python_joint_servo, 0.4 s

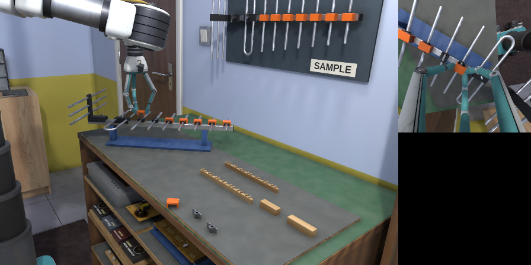R joints 74 32 -89 116 75 -89 -52, 491 -40 141, 0 0 -100, -72 70 0, 18, tips 0 -33 201, 5 4 199, -5 4 199. Torso joints 485. Base. Camera -57 -1120 453, 58 75 -32, 79 -61 2
arm.servo_j([1.299, 0.560, -1.550, 2.018, 1.306, -1.558, -0.911])
arm.gripper.move(0.018)
arm.move_thumb(0.000, -0.033, 0.201)
arm.move_index(0.005, 0.004, 0.199)
arm.move_middle(-0.005, 0.004, 0.199)
torso.move(0.485)
base.move(0.000, 0.000, 0.000)

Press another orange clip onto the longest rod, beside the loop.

arm.servo_j([1.286, 0.556, -1.569, 2.020, 1.269, -1.549, -0.910])
arm.gripper.move(0.016)
arm.move_thumb(0.000, -0.007, 0.195)
arm.move_index(-0.009, -0.015, 0.189)
arm.move_middle(0.009, -0.016, 0.189)
